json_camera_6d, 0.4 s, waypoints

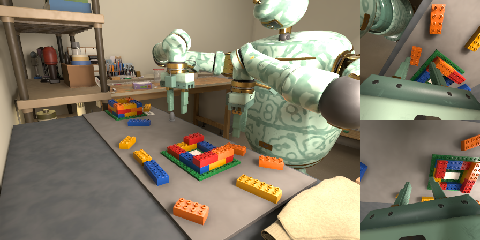R -9 -40 746, 0 96 29, 79 17 -58, 47. L 183 32 667, 0 95 30, -52 26 -81, 48. Base. Camera 323, 0 -95 -30
{"right": {"position": [-0.009, -0.040, 0.746], "rotation": [0.610, -0.231, 0.758, 0.793, 0.173, -0.585], "gripper": 0.047}, "left": {"position": [0.183, 0.032, 0.667], "rotation": [0.854, 0.159, -0.496, -0.521, 0.257, -0.814], "gripper": 0.048}, "base": [0.000, 0.000, 0.000]}

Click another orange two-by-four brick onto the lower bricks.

{"right": {"position": [-0.056, -0.086, 0.850], "rotation": [0.474, -0.263, 0.840, 0.881, 0.135, -0.454], "gripper": 0.047}, "left": {"position": [0.173, 0.062, 0.693], "rotation": [0.854, 0.158, -0.496, -0.521, 0.257, -0.814], "gripper": 0.048}, "base": [0.000, 0.000, -0.001]}
